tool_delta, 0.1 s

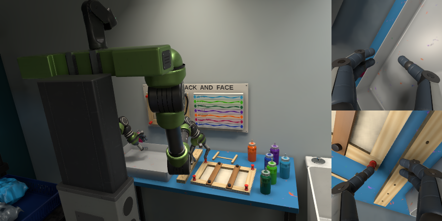R 131 746 1356, 2 100 1, -99 2 -15, 50, tips 0 -34 144, 12 33 147, -12 33 147. L -208 717 1554, 52 64 56, 14 59 -80, 46, tips 0 32 145, 12 -31 147, -12 -31 147. Base. Camera 805, -3 30 95, 100 10 0

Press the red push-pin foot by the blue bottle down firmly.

R504503516498501500499t500500502i500501500m500501500 L500500501500500500501t500500500i500500499m500500499 B500500500
